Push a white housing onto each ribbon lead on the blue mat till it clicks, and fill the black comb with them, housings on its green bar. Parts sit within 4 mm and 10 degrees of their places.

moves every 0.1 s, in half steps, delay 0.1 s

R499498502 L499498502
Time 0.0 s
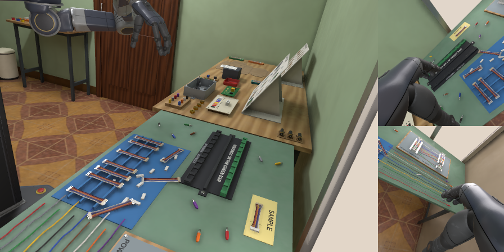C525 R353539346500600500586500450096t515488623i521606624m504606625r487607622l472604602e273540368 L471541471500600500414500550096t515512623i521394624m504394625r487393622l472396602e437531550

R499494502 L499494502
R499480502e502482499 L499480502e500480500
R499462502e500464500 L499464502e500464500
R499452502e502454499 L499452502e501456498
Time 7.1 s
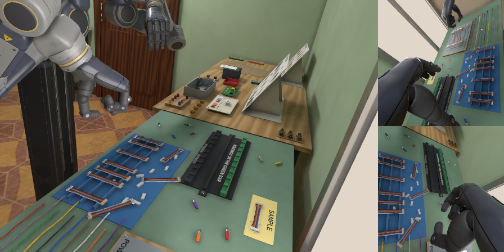C525 R468561377500600500578500563011t517529606i517566608m506543574r490540566l478539560e397563373 L476542486506597475477526594096t515512623i521394624m504394625r487393622l472396602e490545582

hold
L494498499500500500500
hold
hold
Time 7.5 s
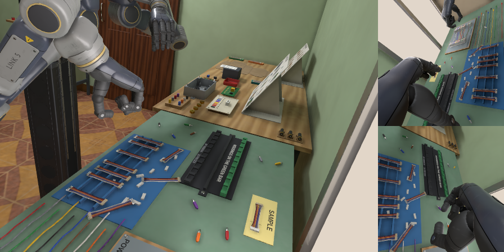C525 R470560378500600500577500563011t517529606i517566608m506543574r490540566l478539560e400563373 L477542487506597475476526594096t515512623i521394624m504394625r487393622l472396602e490546583

hold
hold
hold
hold
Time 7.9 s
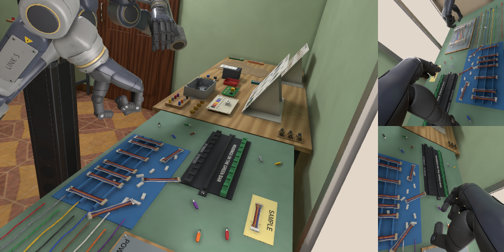C525 R470561378500600500577500563011t517529606i517566608m506543574r490540566l478539560e400563373 L477542486506597475476526594096t515512623i521394624m504394625r487393622l472396602e490546582

hold
E495502
E476509
E446519
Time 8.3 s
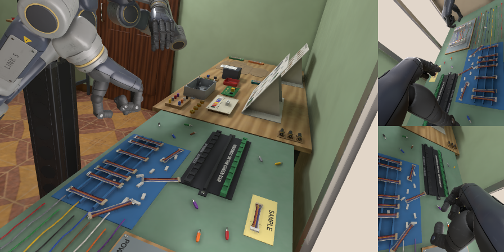C525 R470561378500600500577500563011t517529606i517566608m506543574r490540566l478539560e400563373 L477542486506597475476526594096t515512623i521394624m504394625r487393622l472396602e490546582

E412532
E384542
E368548
E365549
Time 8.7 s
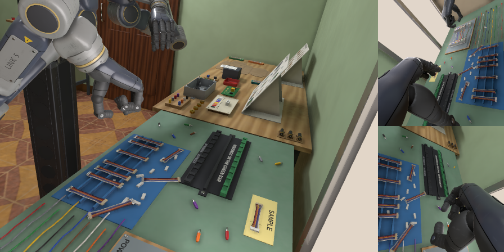C525 R470561378500600500577500563011t517529606i517566608m506543574r490540566l478539560e400563373 L477542486506597475476526594096t515512623i521394624m504394625r487393622l472396602e490546582

E376544
E400536
E435523
hold
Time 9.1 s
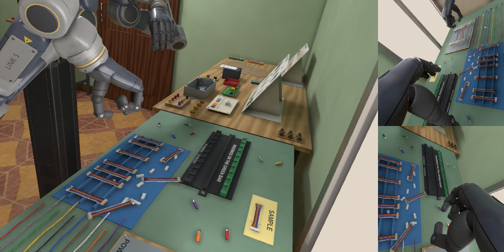C525 R470561378500600500577500563011t517529606i517566608m506543574r490540566l478539560e400563373 L477542486506597475476526594096t515512623i521394624m504394625r487393622l472396602e490546582

hold
hold
hold
hold
hold
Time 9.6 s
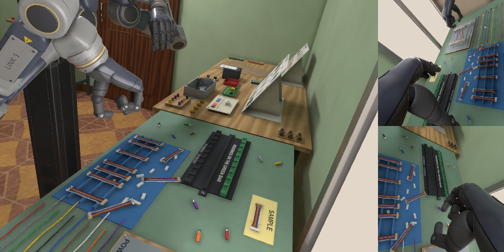C525 R470561378500600500577500563011t517529606i517566608m506543574r490540566l478539560e400563373 L477542486506597475476526594096t515512623i521394624m504394625r487393622l472396602e490546582

R503514511500484500500t500501500i500498500
R510532525500468500500t500502500i500497499
R515548537500450500500t501508497i502492496m500500498r500501498l501500498
R520560547500436500500t500502499i500497499m500501500r500501500l501500500e533518500
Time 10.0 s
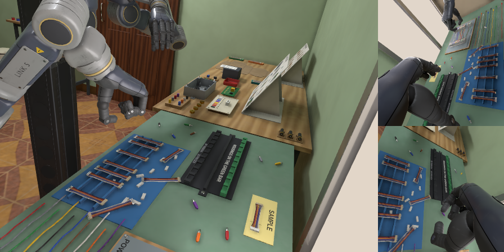C525 R472565381500600500566500575008t517530606i518564607m506543574r490540566l478539560e402564373 L477542486506597475476526594096t515512623i521394624m504394625r487393622l472396602e490546582

R523570552500426500500t501507498i501494498m500501498r500500498l500500498e520492486
R523574555501422499500t500498501i500500501m500500501r500500501l500500501e514462467
R523574558501422499500t500497502i500503502m500500501e524442452
R522574557501424499500i499504502e548432446
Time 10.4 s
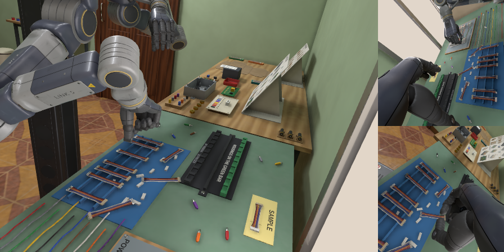C525 R477581392500600501515499599002t518534605i519559606m506543573r490540565l479539559e408563370 L477542486506597475476526594096t515512623i521394624m504394625r487393622l472396602e490546582

R523574555501422499500e574440453
R524576554501422499500e598474474
R526576555501422499500e609504495
R523574558501422499500e613516512
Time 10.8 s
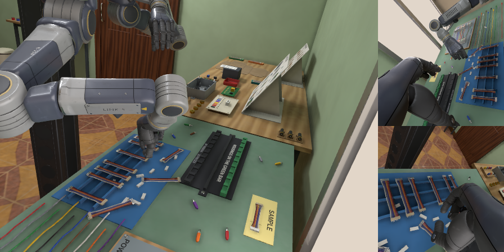C525 R483598404499600501457498590007t518531607i518562608m506544574r490541566l479539560e423552360 L477542486506597475476526594096t515512623i521394624m504394625r487393622l472396602e490546582

R520570555501426499500e612510519
R520566550500432500500e610490520
R516552539499444499500e593486521
R512536529500460497500e564496522
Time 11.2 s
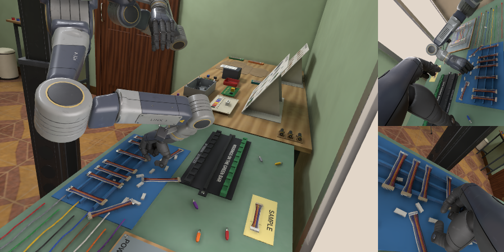C525 R488614416498600501416498555007t518531607i518562608m506544574r490541566l479539560e448553364 L477542487506597475476526594096t515512623i521394624m504394625r487393622l472396602e490546582

R505518515501480499500
hold
R497498500
hold
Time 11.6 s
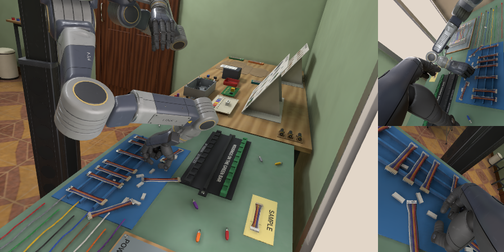C525 R489617418498600501410498543007t518531607i518562608m506544574r490541566l479539560e456552367 L477542487506597475476526594096t515512623i521394624m504394625r487393622l472396602e490546582

R497500500
R490508494500500500500
R484518488500498500500
R487520491
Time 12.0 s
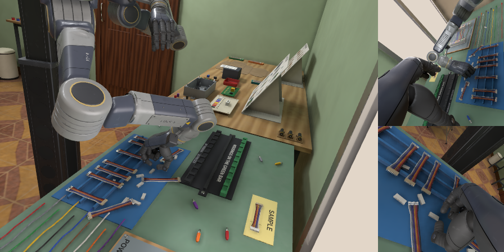C525 R488619417498600501410498543007t518531607i518562608m506544574r490541566l479539560e455553366 L477542487506597475476526594096t515512623i521394624m504394625r487393622l472396602e490546582

R493518496
R497514500
R499508501
R499506501
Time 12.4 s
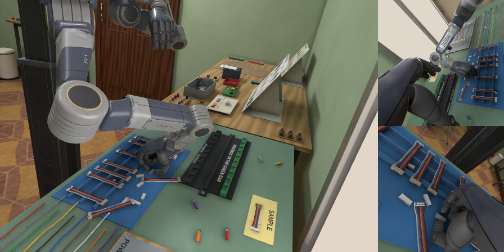C525 R487622416498600501409498542007t518531606i518563607m506544574r490541566l479539560e454554367 L477542487506597475476526594096t515512623i521394624m504394625r487393622l472396602e490546582

hold
hold
R499504501i500500501
R499502501
hold
Rt499500501
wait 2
R499502501t499505501i500495501
R499500501t500505500
hold
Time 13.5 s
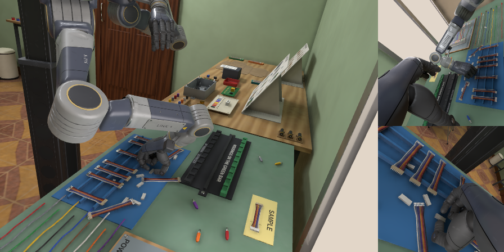C525 R487622417498600501409498542002t517534607i518560608m506543574r490541566l479539560e454554367 L477542487506597475476526594096t515512623i521394624m504394625r487393622l472396602e490546582

Ri501495500
Rt500501500i501495500
Rt500501500i501495500
Rt500502500i500499500
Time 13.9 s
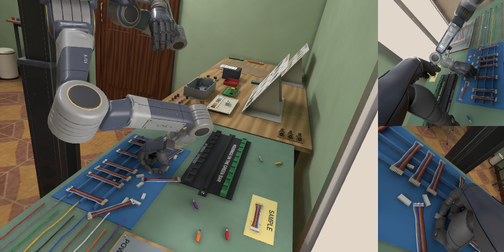C525 R487622417498600501409498542000t518537607i519556608m506543574r490541566l479539560e454554367 L477542487506597475476526594096t515512623i521394624m504394625r487393622l472396602e490546582

Rt500499499i500498499
Rt500500499m500500497r500500497l500500498
Rt500501499i500496499
Ri500497499m500500497r500500497l501500497
Rm500500497r500500497
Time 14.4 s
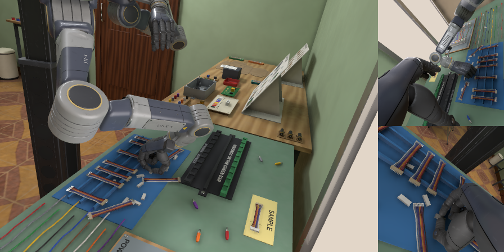C525 R487622417498600501409498542000t517536606i519555608m506544571r490541563l479539558e454554367 L477542487506597475476526594096t515512623i521394624m504394625r487393622l472396602e490546582

R500498500l500501498
R500496500m500500498r500501498
R497490500l500501499
R497482500
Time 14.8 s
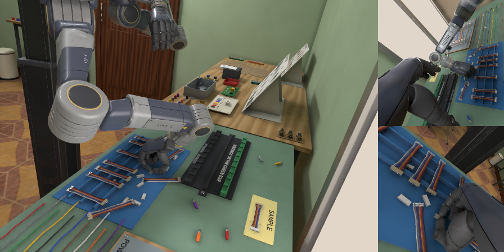C525 R487621417498600501409498542000t517536606i519555608m506544569r490541561l479540555e454554366 L477542487506597475476526594096t515512623i521394624m504394625r487393622l472396602e490546582

R497482500
hold
hold
hold
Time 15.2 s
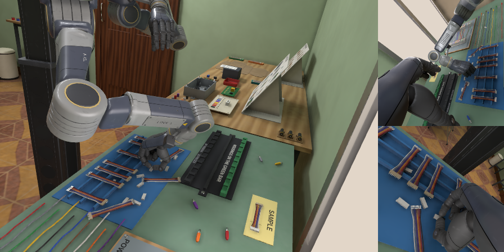C525 R487619416498600501409498542000t517536606i519554608m506544568r490541561l479540555e453553366 L477542487506597475476526594096t515512623i521394624m504394625r487393622l472396602e490546582

R499490501t501504498i501496498m500500499l500500499
R500480500500502500500t501505498m500500497r499501498l500501498
R505468491500516500500r499500497
R512460481500532500500m500500497r500501497l500501498e476484484
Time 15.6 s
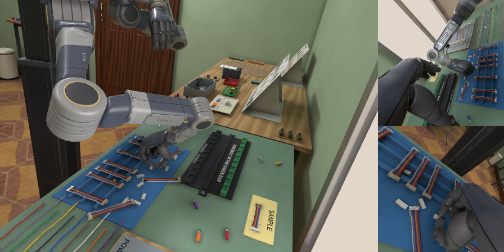C525 R487616416498600501410498544000t518536606i519554608m506544567r490542559l478541554e453552366 L477542487506597475476526594096t515512623i521394624m504394625r487393622l472396602e490546582

R521472468500552500500m500501498l500501498e462490482
R529490459500568500500m500501498r500501498e448504486
R530500454500578500500e441512491
R531500453500582500500e439514494
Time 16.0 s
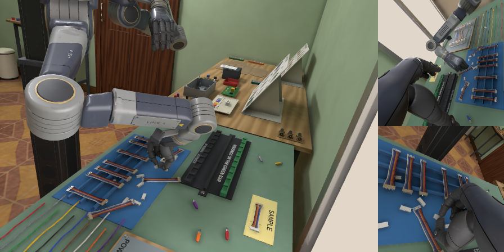C525 R492611409499600501437498578000t518536606i519554608m506545564r490543557l478542551e445551362 L477542487506597475476526594096t515512623i521394624m504394625r487393622l472396602e490546582

R533500451499582499500e439516499
R533502451499582499500e442516502
R533510454500580500500e447518506
R530522457500574500500e452522511
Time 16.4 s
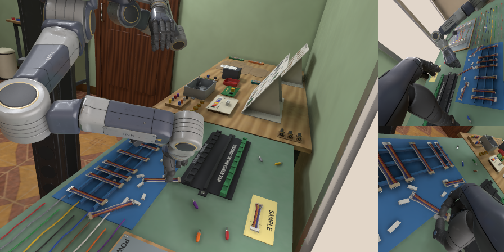C525 R500612398499600502495498600000t518536606i519554608m506545563r490543556l478542551e432554362 L477542486506597475476526594096t515512623i521394624m504394625r487393622l472396602e490546582

R522532466499558499500e464524513
R516534476499540499500e475522513 L499500501
R506528490499522499500e488518511
R501520499e496510507
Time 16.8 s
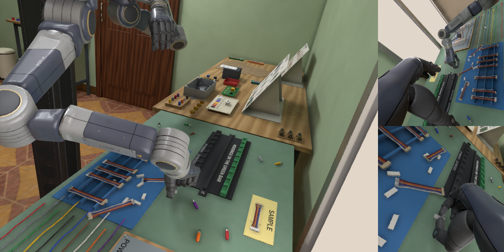C525 R505619391500600502534498594000t518536606i519554608m506545563r490543556l478542551e424559364 L477542486506597475476526594096t515512623i521394624m504394625r487393622l472396602e490546582

R499516501e502506504
R499514501
hold
hold
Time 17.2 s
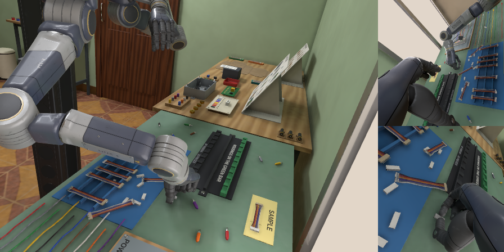C525 R505622391500600501535499594000t518537606i519555608m506545563r490543556l478542551e423561365 L477542486506597475476526594096t515512623i521394624m504394625r487393622l472396602e490546582

hold
Rt500502499i500497499
Rt501500500i500499500
Rt500498500i500502500
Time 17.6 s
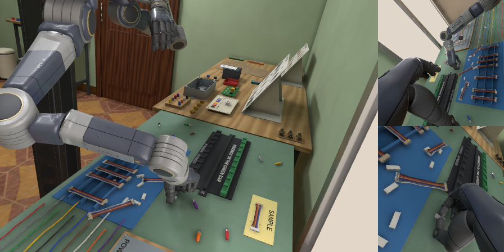C525 R505622391500600501535499594000t518536606i519555608m506545563r490543556l478542551e423561366 L477542486506597475476526594096t515512623i521394624m504394625r487393622l472396602e490546582

Rt500497501i500503500
Rt500495501i500505500
Rt500495500i499508500m500499504r500498502l500499501
Rt500497500m500499507r500499504l501497503
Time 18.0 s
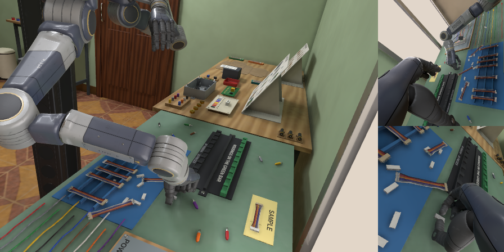C525 R505622391500600501535499594004t518533607i519559608m506545564r490543556l478542551e423561366 L477542486506597475476526594096t515512623i521394624m504394625r487393622l472396602e490546582

Rm500499507r500499503l500499503
Rm500500506r500499506l501499505
Ri500500499m500500504r500499505
Rr500499504l501499504
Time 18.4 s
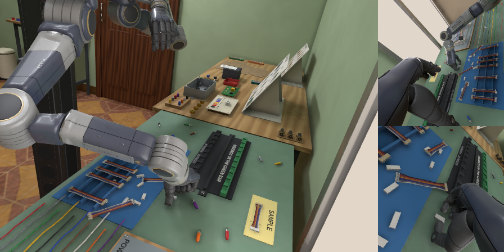C525 R505622391500600501535499594008t518531607i518564608m506543573r490540563l479540557e423561366 L477542486506597475476526594096t515512623i521394624m504394625r487393622l472396602e490546582

R499496501r500500502
R499490501m500500501r500500502
R497482500l500500501
R497478500
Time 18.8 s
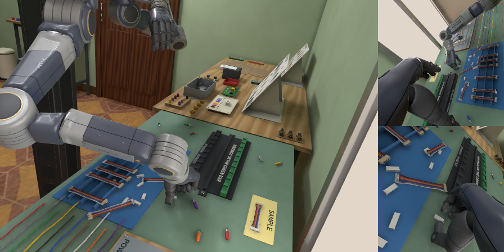C525 R505621391500600501535499594008t518530607i518564607m506543574r490540566l479539559e423561365 L477542486506597475476526594096t515512623i521394624m504394625r487393622l472396602e490546582

R499480501
R492476509501492499500
R480462522500480500500
R461462541500464500500e502480489
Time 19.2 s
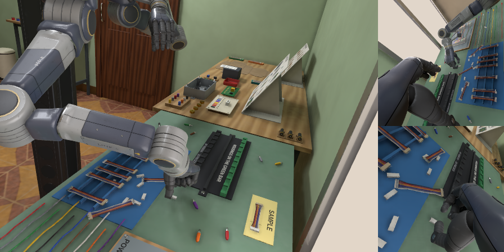C525 R503615393501600501528498596008t518530607i518564607m506543574r490540566l479539559e423559364 L477542486506597475476526594096t515512623i521394624m504394625r487393622l472396602e490546582

R443478561500446500500e506484490
R440502564500444500500e511496497
R455524551500456500500e513506503
R472528531501472501500
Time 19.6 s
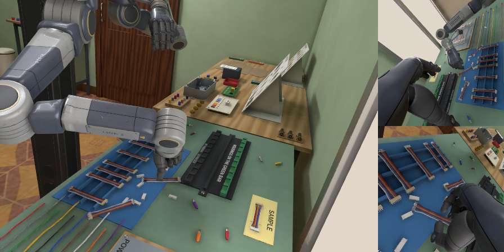C525 R493613404500600501495499600008t518530607i518564607m506543574r490540566l479539560e423557363 L477542487506597475476526594096t515512623i521394624m504394625r487393622l472396602e490546582

R488514513
hold
R497498500500500500500
hold
R491504498500502500500
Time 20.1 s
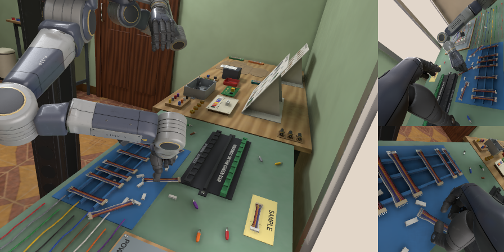C525 R490616407500600502486498599008t518530607i518564607m506543574r490540566l479539560e424558364 L477542486506597475476526594096t515512623i521394624m504394625r487393622l472396602e490546582

R480514493500506500500
R477520493500506500500
R487520497500504500500
R496516499
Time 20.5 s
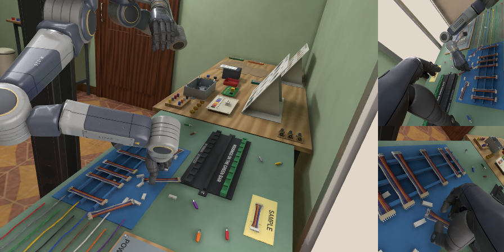C525 R487619405500600502489498599008t518530607i518564607m506543574r490540566l479539560e420559365 L477542486506597475476526594096t515512623i521394624m504394625r487393622l472396602e490546582

R499512501
R499506501
hold
R497500500
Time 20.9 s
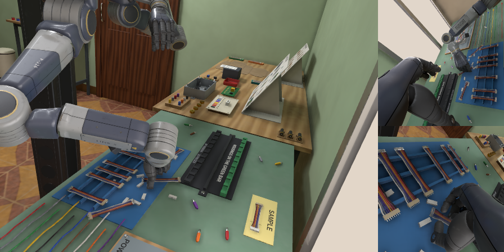C525 R487622405499600502490498599008t518530606i518564607m506543574r490540566l479539560e420560365 L477542486506597475476526594096t515512623i521394624m504394625r487393622l472396602e490546582

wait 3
Rt500502500i500498500
Rt500505500i500496500
R499500501i500496500
Ri500496500
hold
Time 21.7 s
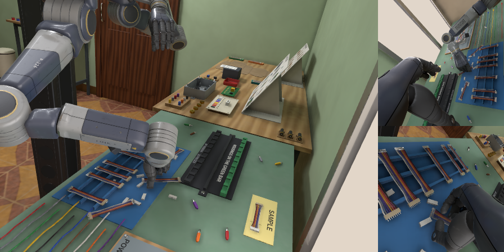C525 R487622405499600502490498599003t518534606i518560608m506543574r490540566l479539560e420560365 L477542486506597475476526594096t515512623i521394624m504394625r487393622l472396602e490546582

Rt500499499i500498499
Rt501507495i502491495m500500498r500500498l500500498
Rt502515491i503485491m500500497r500500497
Rt502518489i504483489m500500497r500500497l501500497
Rt502518490m500500497r500500497
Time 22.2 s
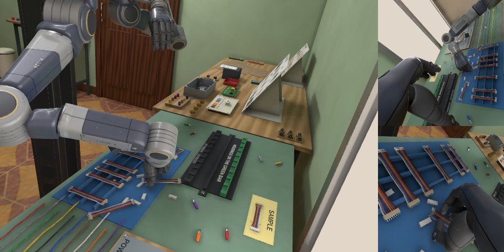C525 R487622405500600502490498599003t518534606i519559607m506543572r490540564l478539558e420560365 L477542487506597475476526594096t515512623i521394624m504394625r487393622l472396602e490546582

Rt501516491i502485491m500500497r500500497l501501497
R499498501t501511494i502489494m500500497r500500497
R499494501t501509496i502491496m500500497r500500497l500500498
R499486501t500505497i500493497m500500497r500501497l500500498
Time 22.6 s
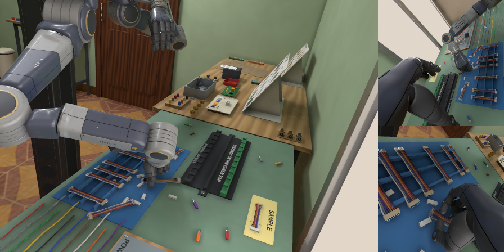C525 R487622405499600502490498599002t518534606i519560608m506543569r490540561l479540555e420560365 L477542487506597475476526594096t515512623i521394624m504394625r487393622l472396602e490546582

R497480500i501494497m500500497l500500498
R497486500m500500497r500501498l500501498
Rr500501498
R500498500m500501498l500501499
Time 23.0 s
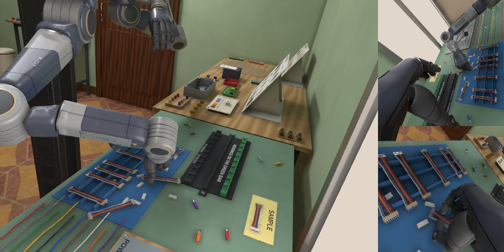C525 R487619405499600502490498599003t518534606i519559608m506543565r490541558l479540552e419559365 L477542486506597475476526594096t515512623i521394624m504394625r487393622l472396602e490546582

Rt501505498r499501499l500501499
Rm500501499r499501499
hold
R499496501
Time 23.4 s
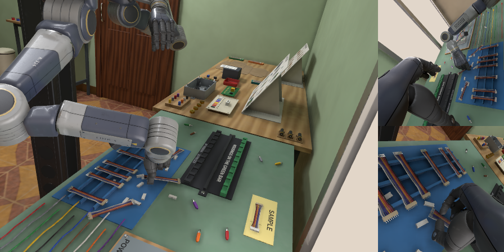C525 R487619405499600502490498599003t518534606i519559608m506544563r490542556l478542551e420559365 L477542486506597475476526594096t515512623i521394624m504394625r487393622l472396602e490546582

R499486501
R499474501
R497466500e501482490
R499462499500506500500e495482490
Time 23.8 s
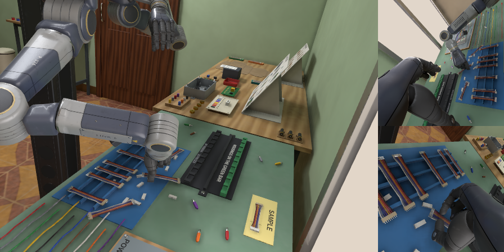C525 R487616405500600502490498599003t518534606i519559608m506545563r490542556l478542551e420558364 L477542486506597475476526594096t515512623i521394624m504394625r487393622l472396602e490546582

R504456493500520500500e484486494
R506454487500536500500e469490499
R510458477499554499500e454494507
R514470472500568500500e444502515
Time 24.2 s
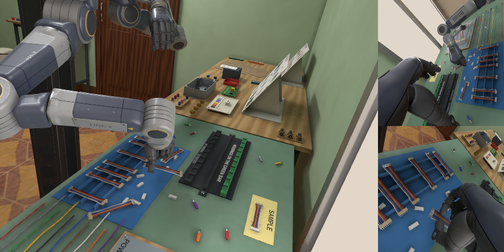C525 R488606403500600502510498599003t518534606i519559608m506545563r490542556l478542551e413555364 L477542486506597475476526594096t515512623i521394624m504394625r487393622l472396602e490546582

R517484469500576500500e442508520
R517496469500578500500e442512526
R517500469500580500500e448512529
R518500468500578500500e456466501
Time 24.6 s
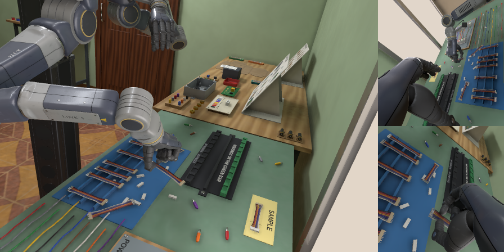C525 R492603397500600501557499582003t518534606i519559608m506545563r490542556l478542551e403556367 L477542486506597475476526594096t515512623i521394624m504394625r487393622l472396602e490546582

R517498469500576500500r500501500e469412472
R515498468499576501500t501507497i501493497e481410470
R514500469499576501500t501509496i501492496e495448485
R515502471500576500500t501508496i501493496e499496499
